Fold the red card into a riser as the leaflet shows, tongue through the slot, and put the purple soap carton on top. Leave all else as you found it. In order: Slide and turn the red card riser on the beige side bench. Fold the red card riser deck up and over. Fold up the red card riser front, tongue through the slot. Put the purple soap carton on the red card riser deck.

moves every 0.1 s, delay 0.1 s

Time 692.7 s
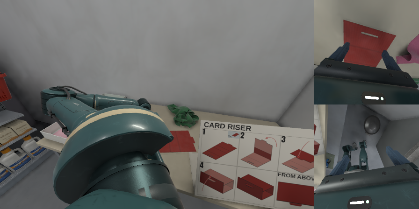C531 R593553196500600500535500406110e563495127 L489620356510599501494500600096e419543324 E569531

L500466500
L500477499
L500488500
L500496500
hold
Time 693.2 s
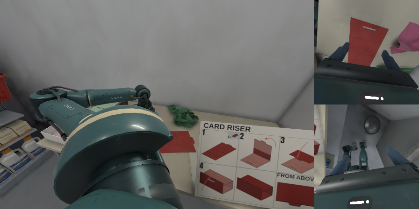C531 R593554196500600500535500406110e563496127 L489605356511599501493500600096e417544321 E569531

hold
L507505500
L515511501500500501500
L526517502500501502500
L534523502500501503500e527504537
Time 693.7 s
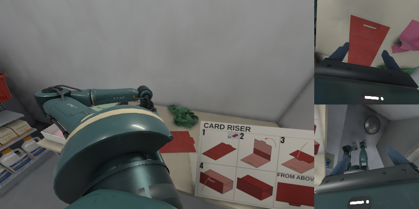C531 R594554196500600500535500406110e563496127 L492607356510600501494500600096e419543324 E569531

L539526502500501503500
L543527502500502503500
L543528502500502503500
L540528502500501502500
L528527501500501501500
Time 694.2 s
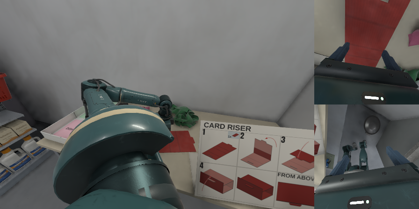C531 R593553196500600500535500406110e563495127 L514621357503600500496500600096e441544346 E569531

L516526500500501501500
L507521500
L501514500
L499507500
L499506500
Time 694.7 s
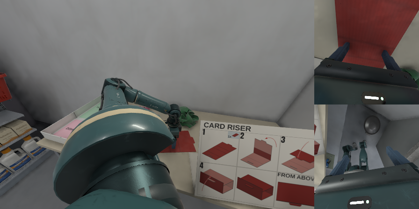C531 R593553196500600500535500406110e563496127 L523633357502600500497500600096e454546353 E569531

hold
hold
L493506499500495500500
L487506498500488500500
L478506496500482500500
L472506494500477500500e477498489
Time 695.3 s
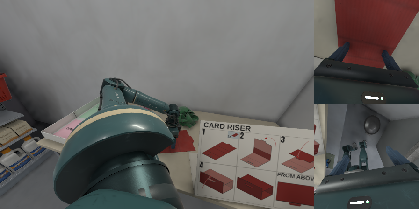C531 R593553196500600500535500406110e563496128 L521633357502600500489500599096e452545352 E569531

L469506492500475501500e475498487
L470506491499474501500e477498487
L472507490499474501500e479498487
L474507488500474501500
L475507487499474501500
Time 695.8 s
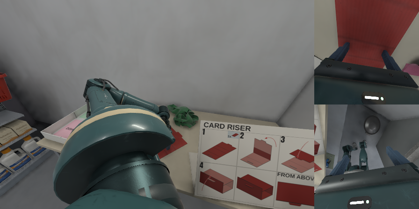C531 R593553196500600500535500406110e563496128 L508633354502600502446500584096e440544345 E569531

L477507487499474501500
L479507487499474501500
L480507486499475500500e487500487
L482507486499475500500e487502487
L484507486499475500500e488502488
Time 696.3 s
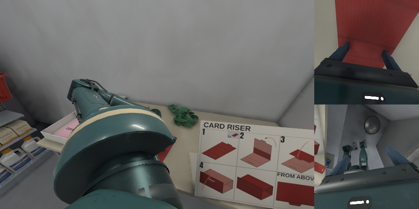C531 R593553196500600500535500406110e563496128 L497632347502600503414500550096e431542338 E569531

L487507488498479500500
L490505492498485500500
L493497495499491500500
L497485499
L506468506
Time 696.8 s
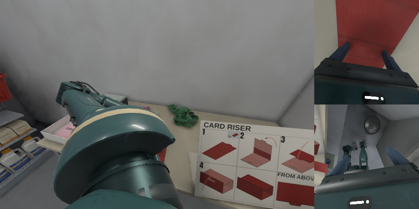C531 R593553196500600500535500406110e563495127 L492632342500600502402500520096e426542333 E569531

L512458511e497501496
Re500500500 L515456515e502505502
L516458517e506504507
L514466514e508502509
L510476510e507503508
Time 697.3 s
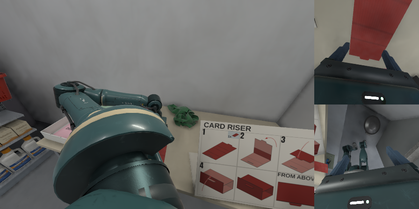C531 R593553196500600500535500406110e563495127 L498611348501600502402500520096e425543332 E569531

L505488505
hold
hold
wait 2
L499501500
hold
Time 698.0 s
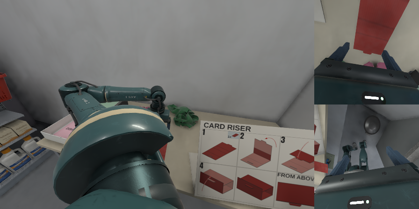C531 R593553196500600500535500406110e563496127 L501605351501600502402500520096e427544334 E569531

hold
hold
B499500502
B499500507
B499500515
B498501524
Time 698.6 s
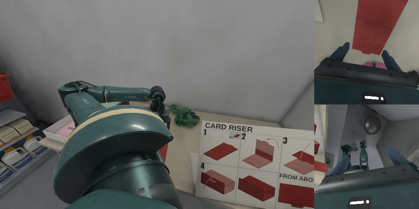C531 R594553196500600500535500406110e563496127 L501605351501600502402500520096e428544335 E569531

B497501533
B497501540
B496501546
B496501552
B495501558
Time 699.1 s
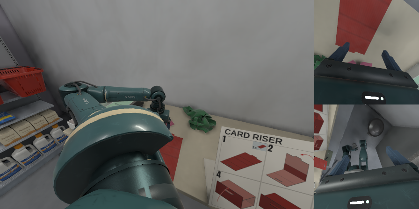C531 R593553196500600500535500406110e561496126 L501605351501600502402500520096e429544335 E569531

B495501564
B494501569
B494501573
B493501576
B493502578
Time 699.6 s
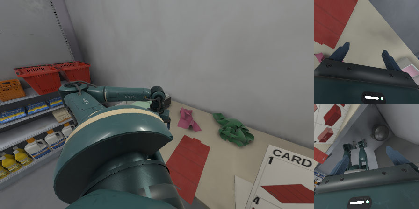C531 R593553196500600500535500406110e563496127 L501605351501600502402500520096e427544334 E569531

B494502580
B494501581
B493501580
B493501579
B493502579
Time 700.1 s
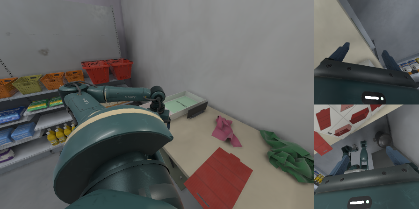C531 R593553196500600500535500406110e560495125 L501605351501600502402500520096e431544336 E569531

B494502576
B494501572
L500500500 B495501567
B495501562
B495501557
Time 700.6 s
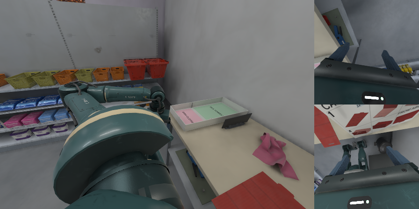C531 R594553196500600500535500406110e561495126 L501605351501600502402500520096e430544336 E569531

B496501551
B496501544
B497501537
B498501530
B498500522
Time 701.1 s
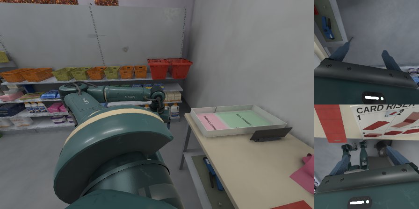C531 R594553196500600500535500406110e562495127 L501605351501600502402500520096e428544335 E569531

B499500514
hold
hold
hold
hold
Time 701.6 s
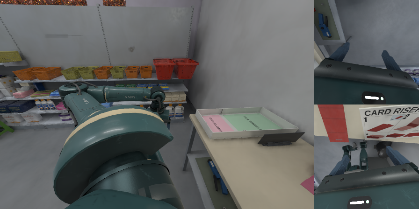C531 R593553196500600500535500406110e563496127 L501605351501600502402500520096e427544334 E569531

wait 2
E495501
E478504
E451508
E420513
E391518
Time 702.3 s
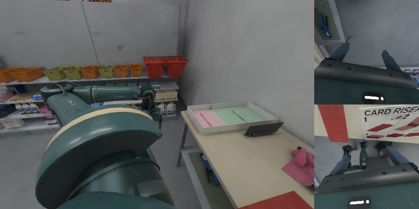C532 R597553208500600500547500412110e575495136 L485604350500600502400500507096e414543324 E562533

E368521
E351524
E342525
E342525
E351524
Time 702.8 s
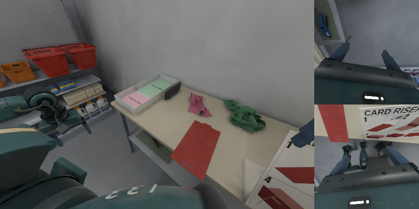C539 R583550280500600500595500468110e616492213 L404602307499600502423500437096e370540239 E518540

E369521
E394517
E424512
hold
hold
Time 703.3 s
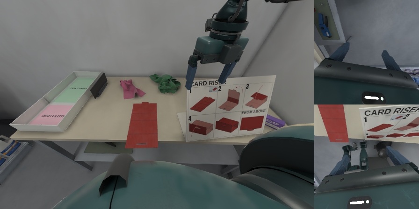C545 R536548320500600500596500529110e603490285 L376599237498600501474500403096e388538162 E482545

hold
hold
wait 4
R501500500
R503500501500502500500
R506499502501503501500
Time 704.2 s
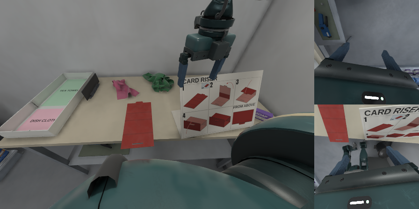C546 R533548321500600500594500533110e600490289 L375599232498600501478500402096e390538158 E480546

R509499503501504501500e508503493
R512499503501506502500e509503491
R514499503501507502500e512505490
R516500503501508502500e513508489
R517501503501509503500e515510487
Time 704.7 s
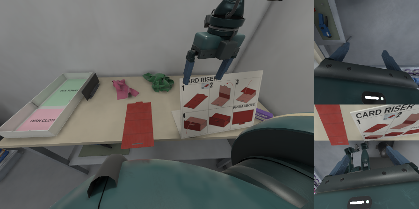C546 R538547323497600502597503524110e605492285 L375599232498600501478500402096e390538158 E480546

R518501502500509504500e516512487
R519502502500510505500e517515487
R519504501500510505500e518518487
R517506500499510506500e517520488
R515508499498510506500e516523490
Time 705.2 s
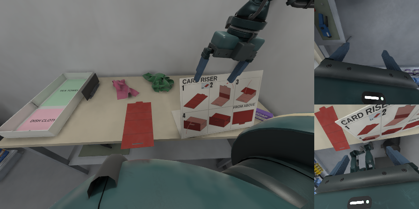C546 R548548324489599504599511506110e615500278 L375599232498600501478500402096e390538158 E480546

R512511499498509506500e515526492
R508512498498508507500e514528494
R504513498497507508500e513530496
R500515497496505508500e510531500
R495515497496503507500e508532504
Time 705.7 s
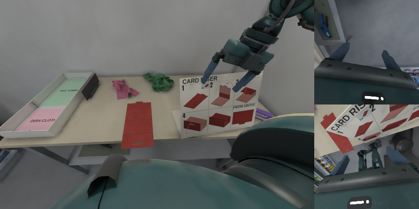C545 R554554323475597502596525489110e623516274 L375599232498600501478500402096e390538158 E480546

R490515497496502507500e504532509
R486514496496501506500e501531513
R482513495496499505500e498529517
R478512495496497504500
R476511495497495503500e492524523
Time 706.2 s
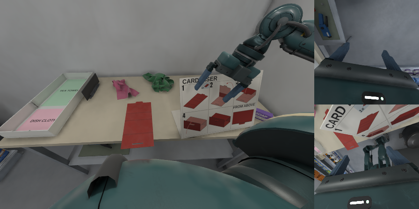C546 R548562321463593495592536484110e625533279 L375599232498600501478500402096e390538158 E480546

R474509494498494502500
R474508493499494501500e484520528
R474506492500493499500e486504525
R475503492501493497500
R477503492501493496500e484493525
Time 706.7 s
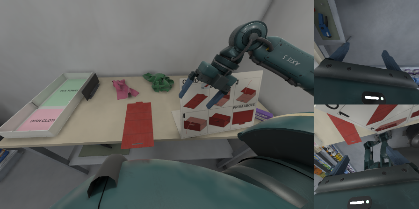C546 R533568317462592488593537493110e618544294 L375600232498600501478500402096e390538158 E480546

R480504492502492495500e485484522
R483503492504493494500e483485521
R485503492504494493500
R488502494504494493500
R490503496505495493500e484480514 Le499500500
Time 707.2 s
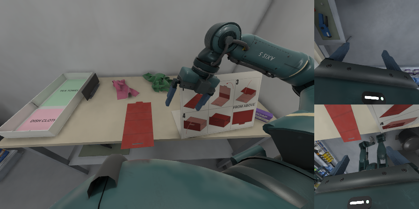C545 R523569313474596488596526507110e607539307 L375600232498600501478500402096e390538158 E480546

R493502497505496493500e486473510
R496501497505496493500e487478508
R497502498505497493500e487483508
R498501500505498494500e489484506
R500501500505498494500
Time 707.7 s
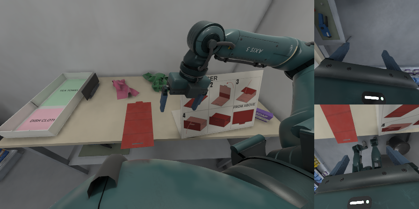C546 R519570311489599496598511517110e599528314 L375599232498600501478500402096e390538158 E480546

R500500500504499495500e491489504
R500500501503499496500e493488502
R500500501503499497500
R501500501502500498500
hold
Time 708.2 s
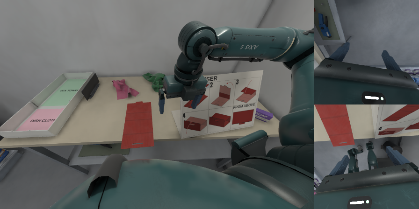C546 R519570312498600504598501520110e595522316 L375599232498600501478500402096e390538158 E480546

R500500500e499496499
hold
hold
hold
R501506499500500500460 L507500507500499498460
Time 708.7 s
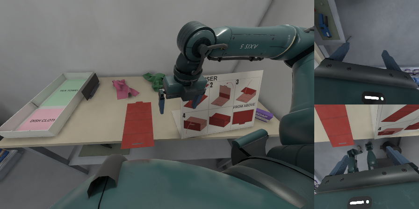C546 R519570312499600504598500519110e594521315 L375599232498600501478500402096e390538158 E480546

R503514497499500500460 L514500516500499496460
R505522496498500500460 L523500527499498494460
R506529495498500500467 L532500536499497492460
R507535494 L538500542500496490500
R508539493498501499500 L540499546500495489500
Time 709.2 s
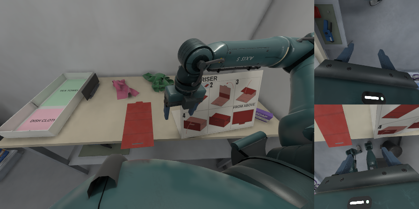C546 R521580310499600502598500519081e596526315 L385599243507600500481501402068e381538169 E480546

R509540492 L541499547499495489500
R508540493498501500500e507515497 L541499547500496488500
R508540493498501500500 L541499546500496488500
R508539493498501500500 L540499546500496489500e488500557
R507540495498501500500 L541499547500496489500
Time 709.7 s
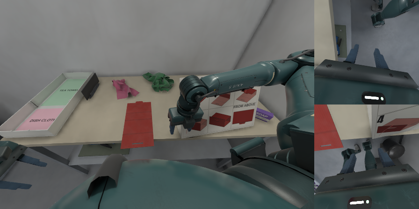C546 R525602307500600499598500518066e599535314 L408598269528596500490503401046e368539198 E480546

R504539500 L541498547500495489500
R500533506499501500500 L541499547500495488500
R498524512 L540499547500496489500
R496514517500502500500 L539501547500496489500
R495506519500503500500 L539505547500495489500e513509546
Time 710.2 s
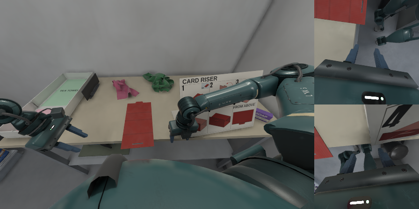C546 R527622308501600496599500516066e598544315 L431599295547588501499502400046e368542229 E480546

R495501521500504500500 L537514545500495489500e517514544
R495500522501504500500 L535523543500496490500e520519541
R494500521501503501500 L529530536501497492500
R494500521500503501500 L523534529501497493500
R496500518500503500500 L516529521501497495500
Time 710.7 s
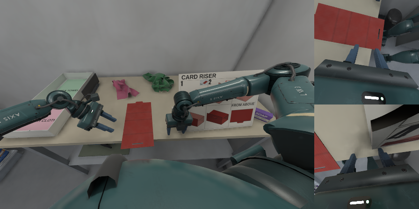C546 R524623319500600496600500509066e595544317 L451608318563578504507500400046e378551253 E480546

R497500515 L509519514501498497500
R498500508501501500500 L503509507
L500504502
R500501500 L499501500
hold
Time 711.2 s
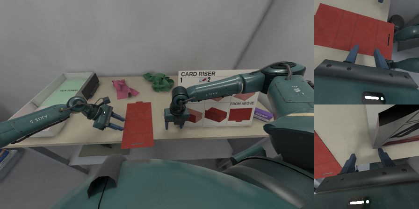C546 R523623325500600497600500506066e593544318 L457617325567574506509500400046e383558258 E480546

hold
hold
L499499501
hold
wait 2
R495498494
